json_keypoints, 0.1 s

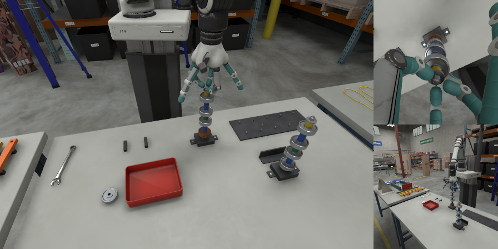R 453 300 241, 0 -1 -100, -91 -40 0, 20, tips 0 -18 133, 100 -32 139, 11 15 132, -10 15 132, -101 -33 139. Base. Camera 999 274 575, -74 -6 -67, -7 100 -1
{"arm": {"points": [453.3, 301.2, 360.5, 471.9, 308.2, 240.5, 434.9, 291.9, 240.6], "thumb": [0.0, -18.4, 132.8], "index": [99.9, -32.4, 139.1], "middle": [10.8, 14.8, 132.5], "ring": [-10.2, 14.7, 132.2], "little": [-100.9, -33.0, 139.0]}, "base": [0.0, 0.0, 0.000]}

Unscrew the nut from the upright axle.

{"arm": {"points": [453.5, 300.2, 359.9, 473.9, 304.3, 239.9, 433.5, 295.9, 239.9], "thumb": [0.0, -18.8, 132.7], "index": [110.0, -35.6, 131.4], "middle": [11.0, 15.4, 132.5], "ring": [-10.6, 15.5, 132.2], "little": [-109.7, -35.9, 132.1]}}
